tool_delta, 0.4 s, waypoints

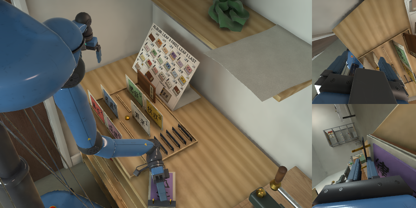R 42 1291 717, 22 34 -92, 1 94 35, 20. L -330 1110 1407, 0 100 0, 98 0 -21, 94. Base. Camera 2136, 1 72 70, 100 -1 0

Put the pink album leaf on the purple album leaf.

R515508413468519531500 L500500500
